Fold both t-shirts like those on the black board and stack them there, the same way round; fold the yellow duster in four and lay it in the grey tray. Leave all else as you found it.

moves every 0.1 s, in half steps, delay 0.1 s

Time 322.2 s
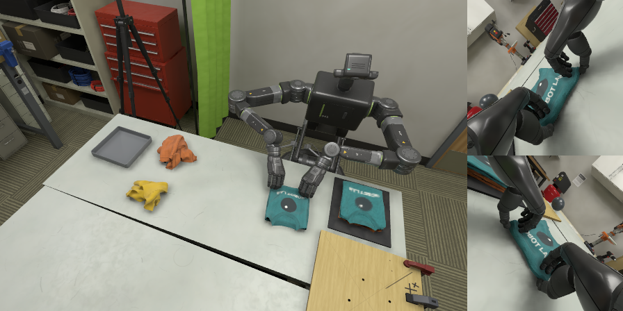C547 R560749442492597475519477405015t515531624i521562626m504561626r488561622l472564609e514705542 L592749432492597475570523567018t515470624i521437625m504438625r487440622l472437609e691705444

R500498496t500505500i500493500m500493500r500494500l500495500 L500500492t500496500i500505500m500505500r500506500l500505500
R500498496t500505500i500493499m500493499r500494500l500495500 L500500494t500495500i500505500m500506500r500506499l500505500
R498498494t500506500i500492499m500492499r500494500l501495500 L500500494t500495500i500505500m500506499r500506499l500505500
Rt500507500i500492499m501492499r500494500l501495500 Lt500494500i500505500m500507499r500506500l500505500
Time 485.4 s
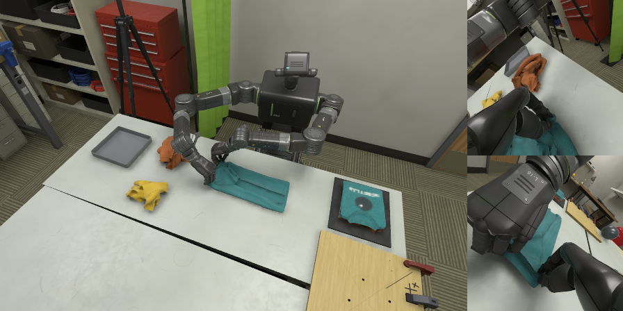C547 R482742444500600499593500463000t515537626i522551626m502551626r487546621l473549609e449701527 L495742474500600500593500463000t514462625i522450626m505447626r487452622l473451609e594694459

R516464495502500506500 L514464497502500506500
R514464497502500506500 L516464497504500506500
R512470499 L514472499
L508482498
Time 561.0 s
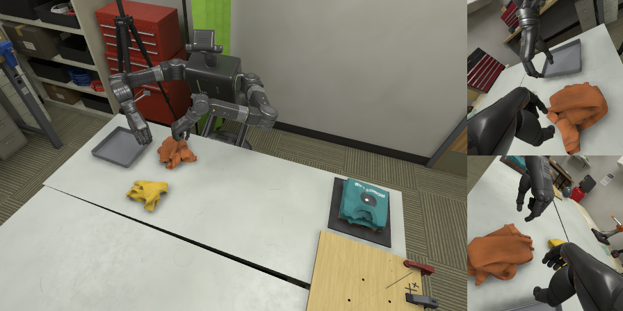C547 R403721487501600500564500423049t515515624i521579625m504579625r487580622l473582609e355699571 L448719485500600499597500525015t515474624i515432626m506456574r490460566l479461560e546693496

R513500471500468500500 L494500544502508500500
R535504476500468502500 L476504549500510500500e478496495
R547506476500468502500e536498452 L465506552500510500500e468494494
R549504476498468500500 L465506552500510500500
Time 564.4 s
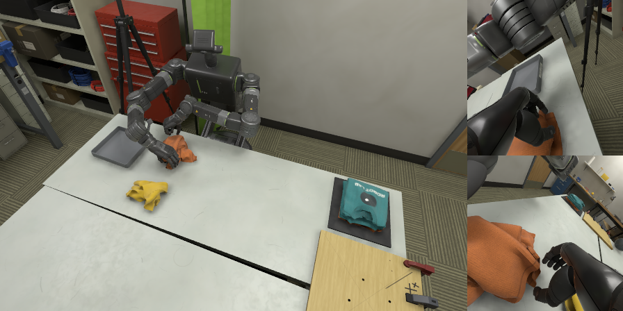C547 R432742467501600500599500489049t515515624i521579625m504579625r487580622l473582609e387706540 L429742518500600500600500501016t515475624i515432626m506456574r490460566l479461560e528703494

R502518504 L502518498
R502518504 L500518498
R502516506 L500518498
R502514504 L500518498
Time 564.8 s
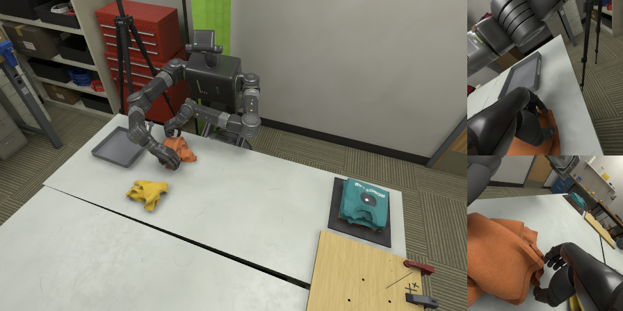C547 R432746468500600500599500488049t515515624i521579625m504579625r487580622l473582609e386709540 L429746517500600500600500501016t515475624i515432626m506456574r490460566l479461560e528705494

R502516504 L500518498e502506500
R502514504 L500516498
R502510504 L500510498
hold
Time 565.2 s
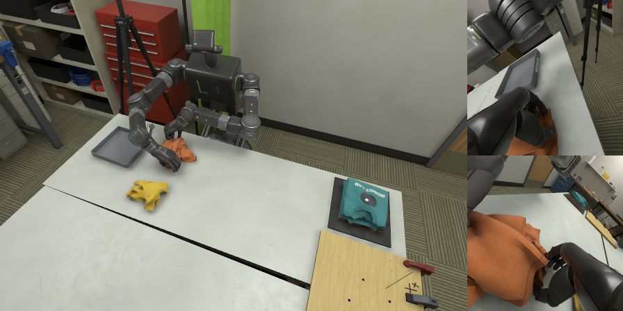C547 R432749468501600500599499488049t515515624i521579625m504579625r487580622l473582609e386711540 L429750517500600500600500501016t515475624i515432625m506456574r490460566l479461560e529706494

hold
hold
Li499499500
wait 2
L502502502
Rt500501500r500499500 Lt500499500
Rt500505500i500496500m500495500r500495500l500496500 Lt500495500i500504500
L504502502
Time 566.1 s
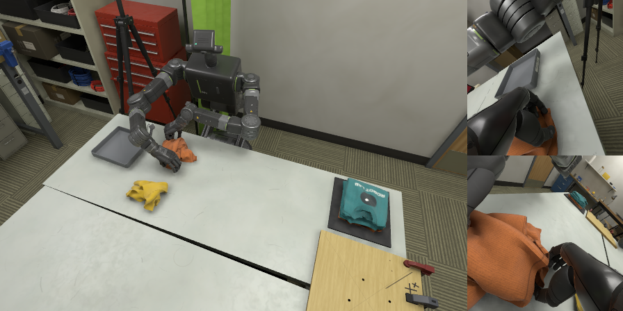C547 R432750468501600500599500489049t515515624i521579625m504579625r487580622l473582609e386711541 L429750517500600500600500501015t515474624i515432625m506456574r490460566l479461560e529707494

Rt500504500i500496500m500495500r500494500l500496500 L506502502t500495500i500504500
Rt500504500i500496500m500496500r500494500l500496500 L506502502t500496500i500504500
Ri500496500m500496500r500494499l500496500 L506502502t500496500i501504500
Rt500503500i500496500m500496500r500494500l500496500 L506502502t500496500i501505500
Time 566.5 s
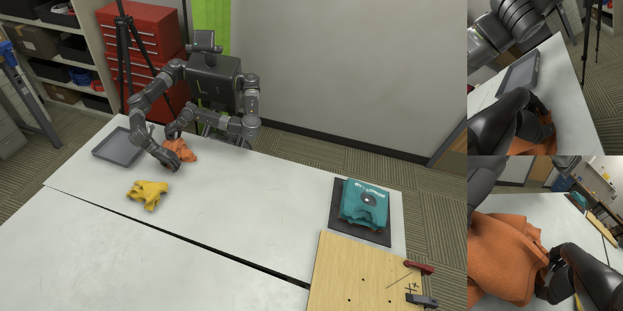C547 R432750468501600500599500489039t515520624i521574625m504573625r487573622l472577609e386711541 L430750517500600500600500501008t515469624i515436625m506456574r490460566l479461560e529707494

Rt500503500i500497500m500496500r500494500l500496500 L506502502t500495500i501505500
Rt500503500i500497500m500496500r500495500l500495500 L506502502t500495500i500504500
Rt500503500i500497500m500496500r500494500l500495500 Lt500495500i500505500
Rt500504500i500497500m500496500r500494500l500495500 Lt500495500i500505500
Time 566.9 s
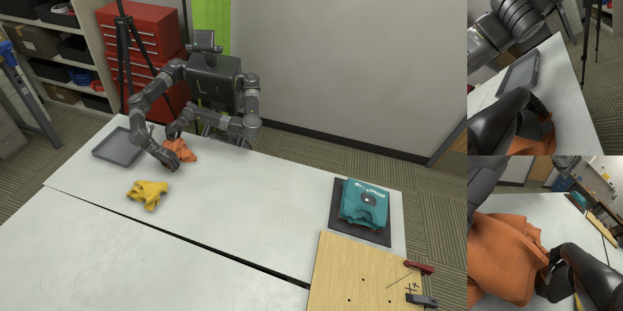C547 R432750468501600500599500489030t515524624i521570625m504568625r487565622l472571609e386711541 L430750517500600500600500501000t515464625i516442625m506456574r490460566l479461560e530707494

Rt500504500i500497500m500496500r500495500l500495500 Lt500495500i500505500
Rt500504500i500497500m500496500r500494500l500495500 Lt500494500i501506500
Rt500504500i500497500m500496500r500494500l500494500 Lt500492499i501507499
Rt500504500i500497500m500496500r500494500l500494500 Li501508498
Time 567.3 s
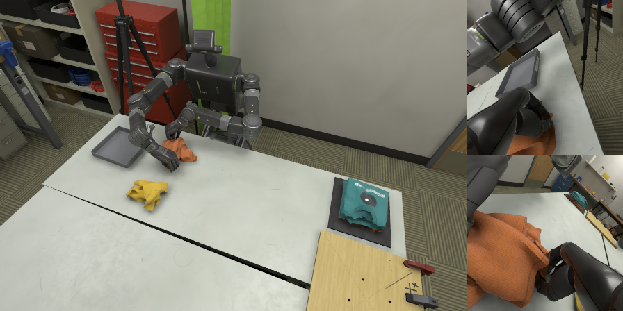C547 R432750468501600500599500489022t515528624i521566625m504563625r487558622l472565609e386711541 L431750517500600500600500501000t515461626i516445626m506456574r490460566l479461560e530707494

Rt500504500i500496500m500495500r500494500l500494500 Lt501489496i502511496r500500499
Rt500504500m500495500r500494500l500494500 Lt502478491i504522491m500500497r500500497l500500498
Rt500504500i500496500m500495500r500494500l500494500 Lt504467484i507533484l500500497
Rt500504500i500496500m500495500l500494500 Lt504465483i507534482m500500497r500500497
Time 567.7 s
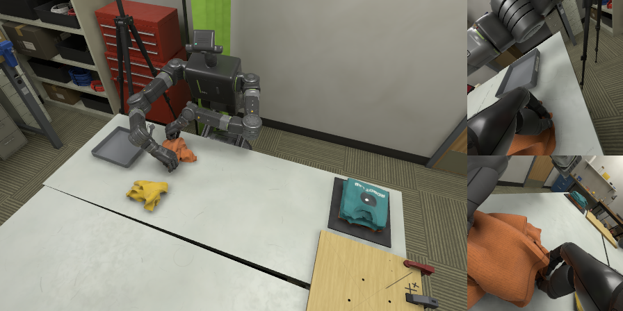C547 R432750468501600500599500488012t515533624i521562625m504558625r487551622l472557609e386711541 L431750517500600500600500501000t515460626i516446626m506456574r490460565l479461559e530707494

Rt500504500i500496500m500495500l501494500 Li507534482m501500497r500500497l501500497
Rt500505500i500496500m500495500 Lm501500497r500500497
Rt499505500i500496500m500495500 Lm500500497r500500497l501499498
Rt499505500i500496500m500495500 Lm500500497r500500497l500500498
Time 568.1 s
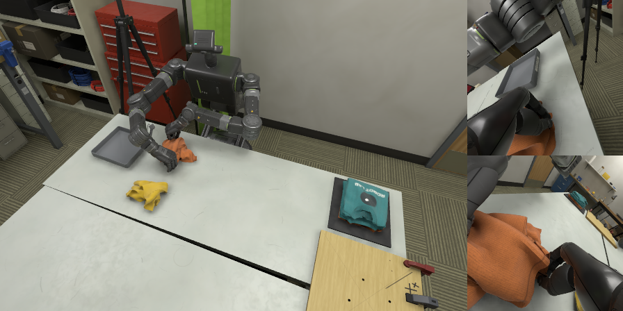C547 R432750468501600500599499489002t516537624i521557625m504552625r487547622l472550610e386711541 L431750517500600500600500501000t515461626i516448626m507456569r490460561l479461556e530707494

Rt500506500i500495500 Lm500500497l500500498
Rt500508499i500494500 Lm500500497r500499497l500500498
R500498502t500504499i500493499 Lm500500497l500499498
Ri500492498
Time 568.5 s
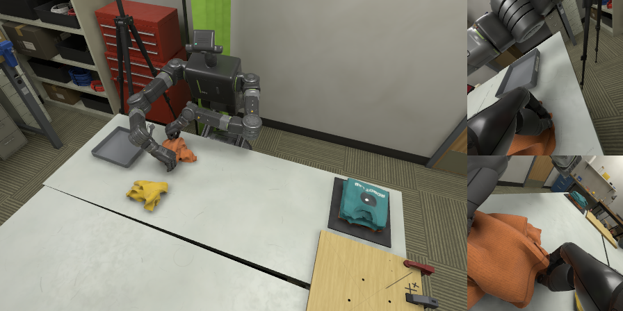C547 R432750468501600500599499489000t515538626i521555627m503550627r487547622l473549610e386711541 L431750517500600500600500501000t515461626i516448626m506456566r490460558l479460553e530707494

Rt501518494i499491497m501493497 Lm500499498r499499499l500499499
Rt502530488i498486494m501490495 Ll500499499
Rt504538482i498482491m502488493 Lr499498499
R500494500 L504500502
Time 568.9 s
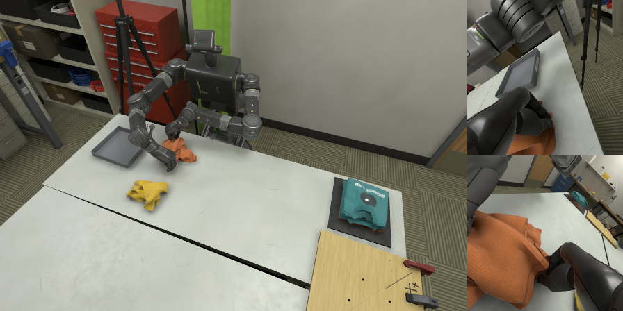C547 R432750468501600500599500489000t515538626i521552626m503549627r487547622l473549610e386711541 L431750517500600500600500501000t515461626i516448626m506455563r490459557l478459551e530707494

R498486496 L504494506
R498476492m503491495 L502486508
R498472492 L502480510
R496474492 L501478512
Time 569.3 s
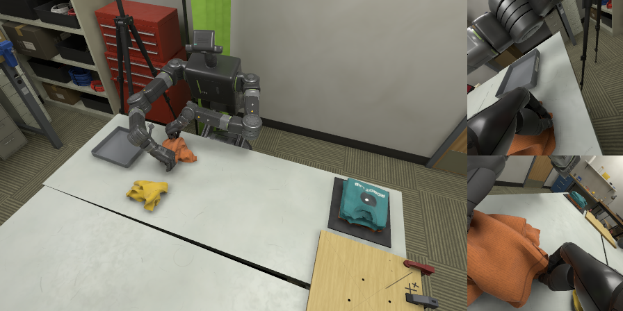C547 R432748467501600500599500489000t514541625i519554626m502547626r487547622l473549610e387710540 L431749517500600500600500501000t515461626i516448626m506455563r490457556l478459551e530706494

R496474492 L501478512
R496474492 L499478512
R496474492 L500478510
R496476492 L500478510
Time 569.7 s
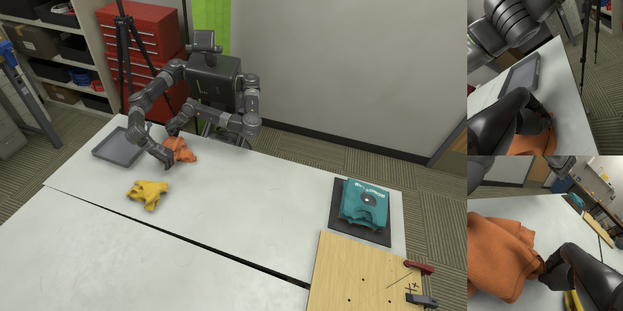C547 R431743465501600500599499489000t514541625i519554626m504548626r487547622l473549610e389706538 L431745519500600500600500501000t515461626i516448626m506455563r490457556l478459551e529704494

R496474490 L500478510
R498478494 L500482508
R498486498
hold
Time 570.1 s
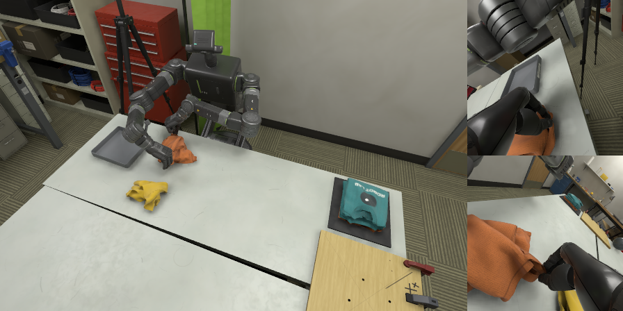C547 R430739463501600500599499488000t514541625i519554626m504548626r487547622l473549610e392703537 L431741521500600500600500501000t515461626i516448626m506455563r490457556l478459551e528702494

L502498502
hold
R502496504 L502494502
R500482500500506500500 L508480496
R500466498500514500500 L518464493500502500500
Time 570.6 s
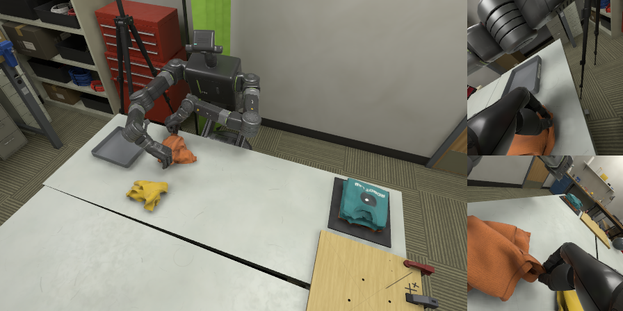C547 R430738463500600500599500488000t514541625i519554626m504548626r487547622l473549610e392703537 L431740521500600500600500501000t515461626i516448626m506455563r490457556l478459551e528702494

R500452496500518500500 L525454489
R500452498500520502500 L526452491500504500500
R498450496500520502500e492470504 L527452489e526474503
R498452496500520500500 L527452489500504500500
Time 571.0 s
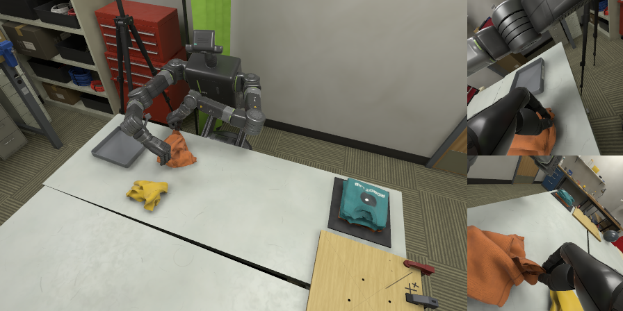C547 R430730462500600500597500476000t514541625i519554626m504548626r487547622l473549610e391700537 L435732518500600500600500499000t515461626i516448626m506455563r490457556l478459551e532698494

R498452496500520500500 L525452489
R500452498500520500500 L525450489
R498450496498520500500 L527450487500502500500
R500450498498520500500 L527452489
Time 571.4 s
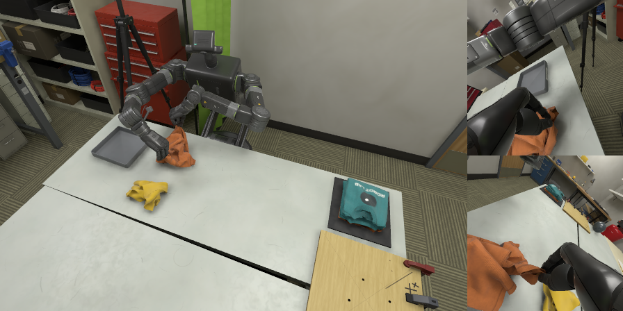C547 R429720461500600501593500463000t514541625i519554626m504548626r487547622l473549610e389694538 L440723516500600500600500498000t515461626i516448626m506455563r490457556l478459551e537693494

R498450496500520500500 L525452489500504500500
R498452498500518500500 L525452489
R498458502500518500500 L529458483
R496468508500520500500 L535466478500502498500
